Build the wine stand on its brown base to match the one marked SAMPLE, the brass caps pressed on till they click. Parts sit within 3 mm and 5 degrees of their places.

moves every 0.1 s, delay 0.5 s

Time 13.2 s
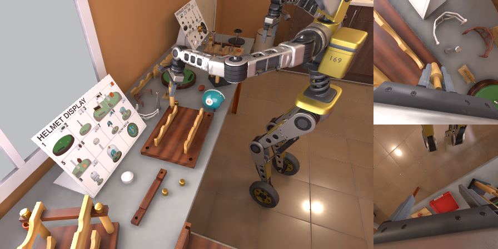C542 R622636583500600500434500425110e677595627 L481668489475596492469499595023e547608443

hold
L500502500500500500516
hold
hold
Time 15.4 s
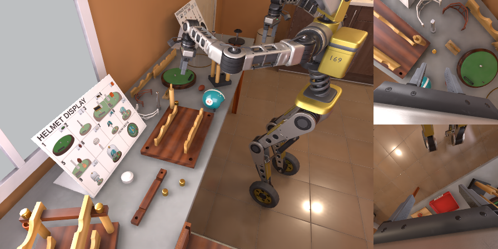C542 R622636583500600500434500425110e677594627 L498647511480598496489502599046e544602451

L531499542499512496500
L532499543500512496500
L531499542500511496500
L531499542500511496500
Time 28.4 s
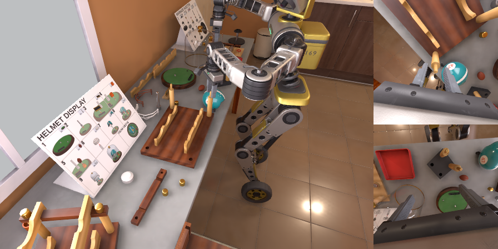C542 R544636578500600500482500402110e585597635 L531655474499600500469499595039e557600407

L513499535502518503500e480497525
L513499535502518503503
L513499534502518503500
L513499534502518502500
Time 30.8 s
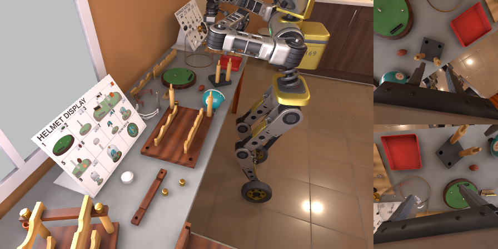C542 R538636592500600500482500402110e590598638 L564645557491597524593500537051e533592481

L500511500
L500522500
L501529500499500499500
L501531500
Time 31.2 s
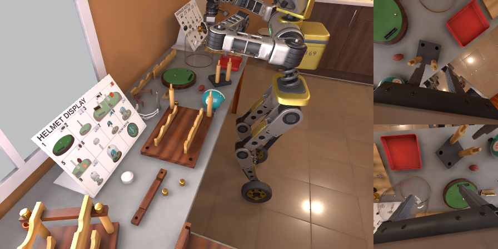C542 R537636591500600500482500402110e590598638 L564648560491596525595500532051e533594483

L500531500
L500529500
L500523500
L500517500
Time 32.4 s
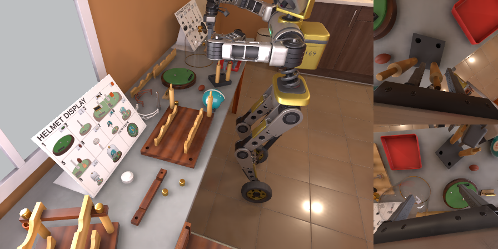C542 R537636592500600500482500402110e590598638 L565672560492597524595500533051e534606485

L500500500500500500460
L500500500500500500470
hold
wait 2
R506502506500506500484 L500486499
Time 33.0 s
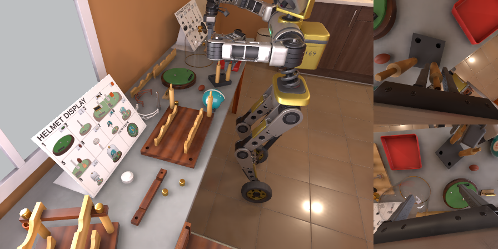C542 R537636592500600500482500402110e590598638 L565672560492597524595500533023e534607485

R512505512501513501465 L500470499
R516506516501517501500 L498461495
R517507517501518501478 L496459489500499500500
R517508517501519501500 L492460479500494500500
R518508517501519501480 L488463470500489500500
R518507517501519501500 L484468461500486500500
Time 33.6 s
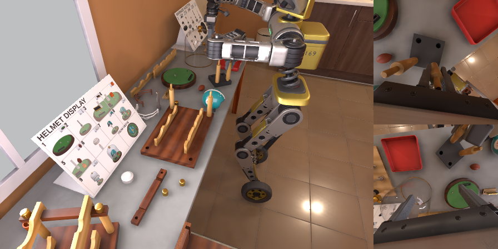C542 R539637593500600500476500403092e591598639 L565668560492597524595500533023e533606485

R518507518501519502500 L482474456499485500500
R517507518501519501500 L481477454499485500500
R517507518501519501500 L481478454499486500500
R516508518501519501500 L480479453499486500500
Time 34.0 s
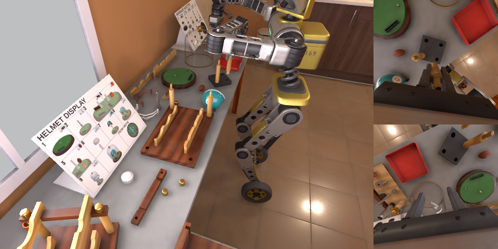C542 R546640600498600502450501413041e601600643 L562651553490597524592500538023e532596479

R516508519501519501500 L478481452499485500500
R516507519501518501500 L477483452500484500500
R515507519501518500500 L476484452500484500500
R514507519501519500500 L475485452499484500500
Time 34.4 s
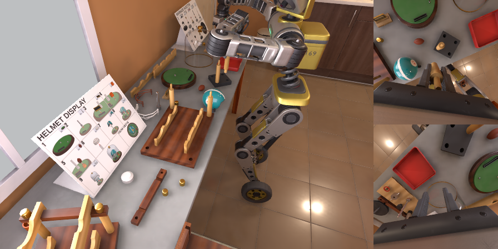C542 R554643608497600504428501431035e613601646 L554639534485597521582500557023e531589460

R514507519502519500500 L474487453499484500500
R514507520502519500500 L473489453499484500500e527501461
R513507520502519500500 L471491453500484501500
R513507520502519500500 L470493454500484501500
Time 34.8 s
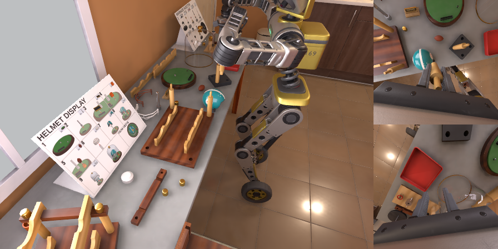C542 R561646616497600506411500454035e624601647 L545631514481597518568500574023e537587438

R513508520502519500500 L469496454500483500500
R512508521502518500500 L467499455499483500500
R511507521501518500500 L466502457499484500500
R510507521501519500500 L465505458499484500500
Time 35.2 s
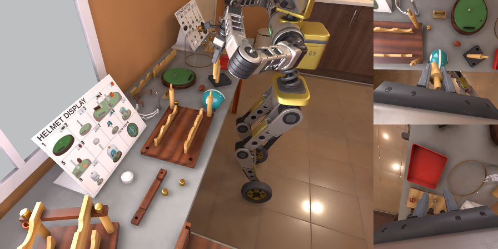C542 R567649624499600509402501481035e633601647 L533626494478597513549500587023e547588419

R509507521502519500500 L464508459500484500500
R509507521502519500500e509501499 L463510460500484501500
R509508521502519499500e507503498 L463511461500484501500e504501497
R509507522501519499500 L463513463499484501500
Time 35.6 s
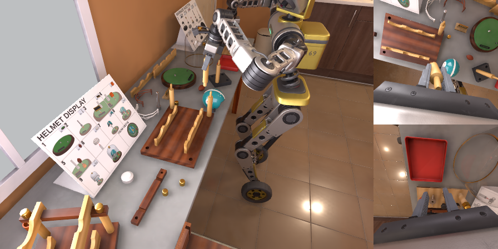C542 R573653633502599512400501509035e641600646 L519624474475597507526500597023e557592407

R508507522501519499500 L461515464500484501500
R507508522502519499500 L461518465500485501500
R506507522502518499500 L461519467500485501500
R506507522501518499500 L461520468500485501500
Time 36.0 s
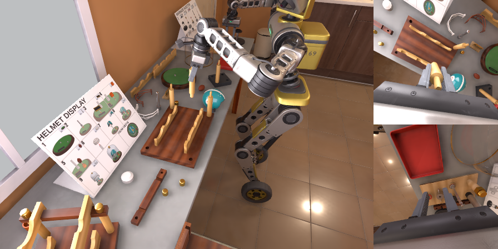C542 R577656642505599513407500537035e645600645 L504628457475597501502500600023e562595403

R505507522501519499500 L460521470500486501500
R504508523502519499500 L460522470499486501500
R504508523502519499500 L460522471499486501500
R504507522501518499500 L462523473500487501500
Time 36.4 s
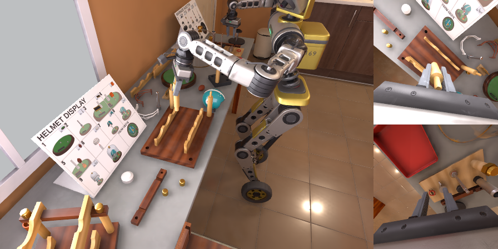C542 R580659652511599512421501562035e646600644 L487635441475597495479500598023e561596404

R503506522501518499500 L466523476500488501500
R502507522501518499500 L476523484500491501500
R502508523501518499500 L486522492
R503507524500519499500 L493521497499499501500
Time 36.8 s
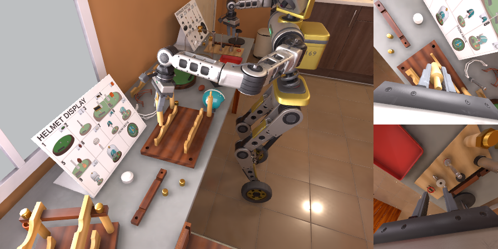C542 R583662662516598510442501581035e645600645 L471644427477597489458500591023e553598410

R502507524500519498500 L496519500
R501507524501519498500 L498513501500500500500
R500507523501518499500 L499505501
R500507523500518499500
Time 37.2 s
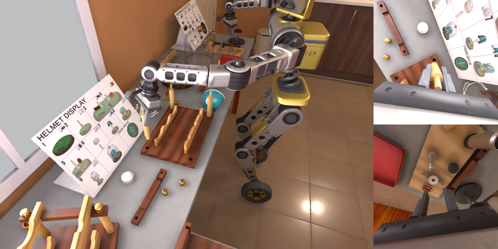C542 R584665671520598506466501594035e642601646 L459654418479597486444499583023e543601422

R500508524500519498500
R500508524501519498500
R500508523501518499500
R500511517501513499500e475504499
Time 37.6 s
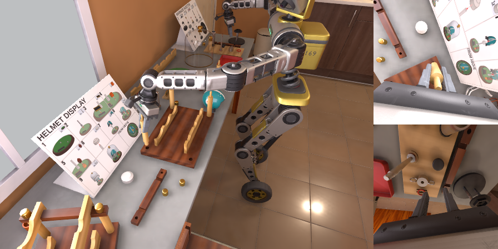C542 R585669682523597500495501600035e635602647 L457661417478597486444500583023e541605425

R500515510501507499500
R500511505501503500500
hold
R500500501
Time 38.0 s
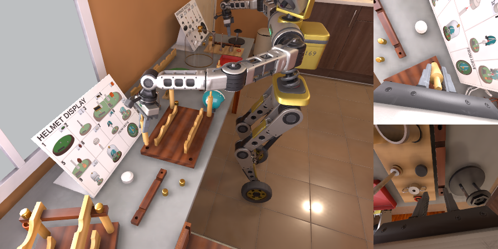C542 R585672692525597493523501597035e625605647 L457661418478597486444500583023e541605425

hold
hold
L500505500
L500510500
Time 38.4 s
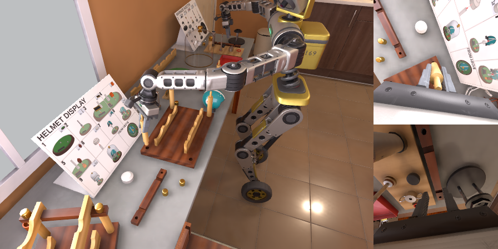C542 R585677696524597491533500594035e617607647 L457661418478597486444500583023e541605425

L500512500
L500511500
L500509500
L500507500
hold
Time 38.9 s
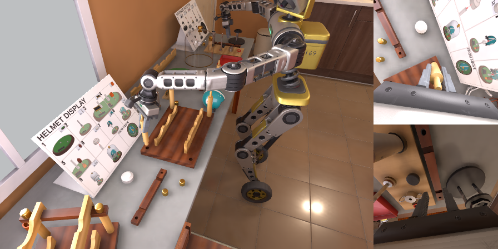C542 R585677696524597492533500595035e617607647 L457662418478597486444500583023e541605425

L500501501
hold
hold
L500506500
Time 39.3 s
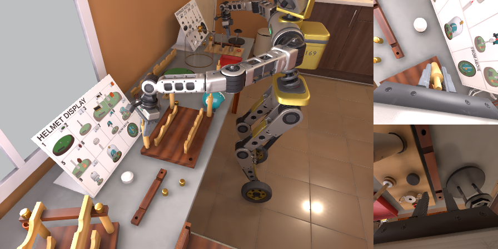C542 R585677696524597492533500595035e617607647 L457666418478597486444500583023e541607425

L500512500
L500513500
L500508500
hold
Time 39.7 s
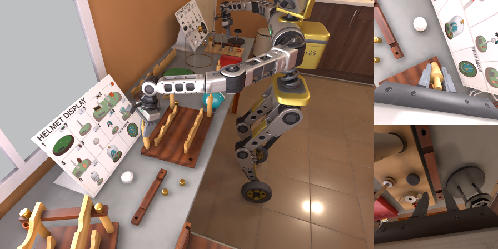C542 R585677696524597492533500595035e617607647 L457667418478597486444500583023e541607425

L500501500
hold
hold
R502511500 L500501500500500500516
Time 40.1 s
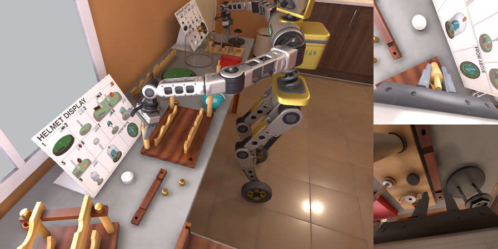C542 R585677696524597492533500595035e617607647 L457671418478597486444500583023e541609426

R504523501
R504529502
R503528502
R502521501
R501513500
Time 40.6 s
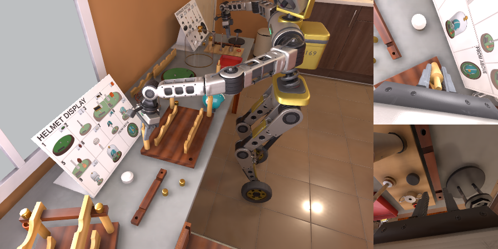C542 R585677696524597492533500595035e617607647 L457672418478597486444500583023e541610427

R500507501
R501505503
R501505503
R501505503
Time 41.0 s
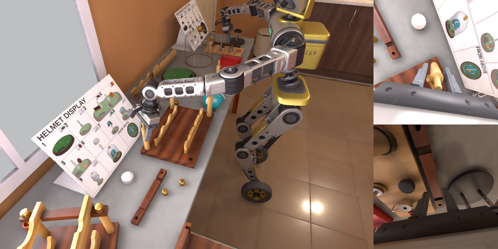C542 R586688696524597491533500595035e614612646 L457672418478597486444500583039e541610427

R501506502
R500507501
hold
hold
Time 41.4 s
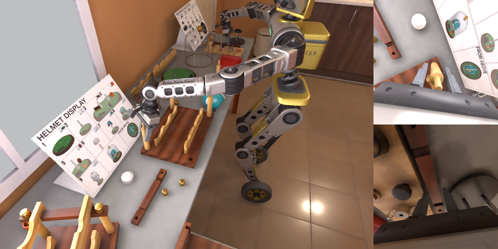C542 R587692697524597492533500595035e611614645 L457672418478597486444500583039e541610427

hold
hold
R500500500500500500465
hold
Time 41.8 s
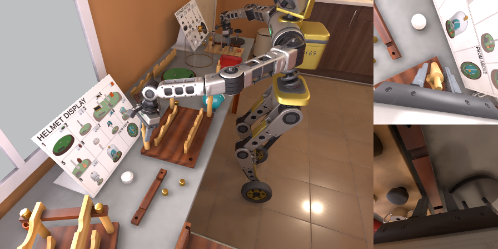C542 R587694698524597492533500595035e608617644 L457672418478597486444500583039e541610427

hold
hold
hold
hold
L501486500
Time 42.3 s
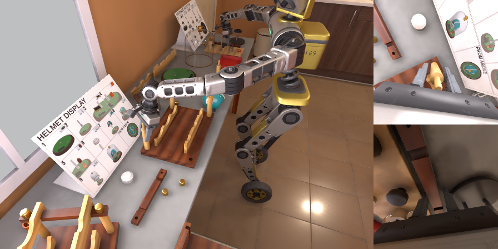C542 R587695698524597492533500595034e608617644 L457672418478597486444500583039e541610427

L501472500
L501462501
L503461506
L511467518501503499500
L520478531500507497503
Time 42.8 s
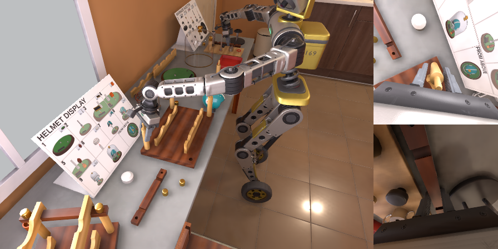C542 R587695698524597492533500595025e608617644 L457672418478597486444500583039e541610427

L526489539500509497500
L528495544500510497500
L530498545501510497500
L529498545501510497500
